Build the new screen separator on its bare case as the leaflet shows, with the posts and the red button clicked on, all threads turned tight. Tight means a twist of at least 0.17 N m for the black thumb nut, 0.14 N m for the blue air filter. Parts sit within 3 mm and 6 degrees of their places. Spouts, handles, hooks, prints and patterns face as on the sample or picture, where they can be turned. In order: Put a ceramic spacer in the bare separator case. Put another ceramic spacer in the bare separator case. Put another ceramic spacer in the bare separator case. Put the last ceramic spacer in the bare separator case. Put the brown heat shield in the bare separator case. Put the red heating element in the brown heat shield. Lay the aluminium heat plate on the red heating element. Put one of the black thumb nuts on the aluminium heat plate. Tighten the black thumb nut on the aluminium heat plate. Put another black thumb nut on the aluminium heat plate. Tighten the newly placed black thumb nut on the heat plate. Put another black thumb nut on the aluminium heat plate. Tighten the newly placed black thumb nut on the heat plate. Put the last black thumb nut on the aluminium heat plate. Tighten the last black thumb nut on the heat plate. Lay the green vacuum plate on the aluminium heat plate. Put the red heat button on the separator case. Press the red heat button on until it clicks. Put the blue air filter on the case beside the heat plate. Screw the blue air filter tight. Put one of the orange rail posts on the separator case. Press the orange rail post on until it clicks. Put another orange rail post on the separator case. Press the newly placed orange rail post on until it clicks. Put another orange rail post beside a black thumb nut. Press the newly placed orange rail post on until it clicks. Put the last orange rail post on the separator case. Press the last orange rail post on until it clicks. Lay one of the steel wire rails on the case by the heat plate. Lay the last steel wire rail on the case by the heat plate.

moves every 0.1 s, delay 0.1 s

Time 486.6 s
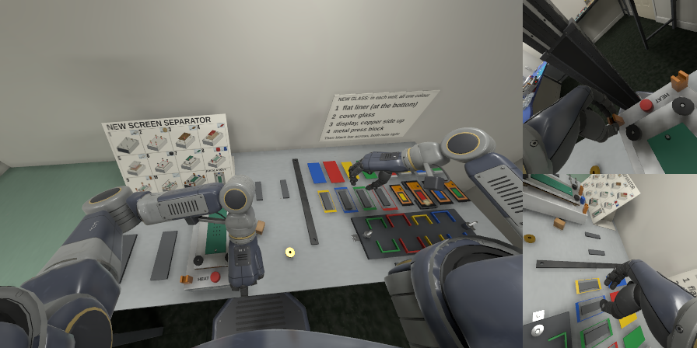C551 R580615328500600500417500556028t515525624i524568625m506568625r490541566l478539559e625576243 L488630267500600500490500600017t515469625i523438626m506437626r491460566l479461559e416595294 E494552

Lt500499499i500502499m500501499
Lt500497499i500502499m500500499r500500499l500499499
Lr500500497l500499498
L499499499t500495499i500504499m500503499
L499498498l500500498
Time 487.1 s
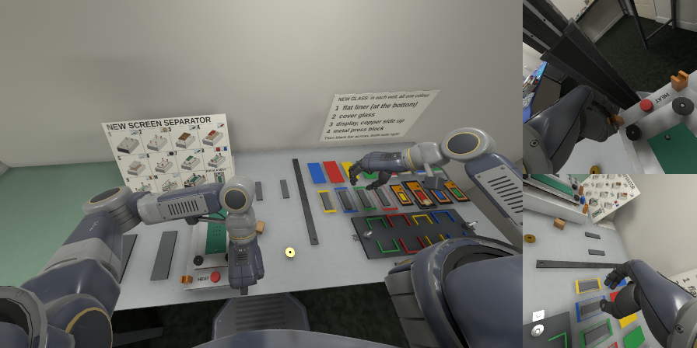C551 R580615328500600500417500556028t515525624i524568625m506568625r490541566l478539559e625576243 L488630267500600500490500600012t515468624i524441626m506441625r491460564l479461558e416595294 E494552

L499497498r499499498
L499496499
L499496499m500501500
hold
hold
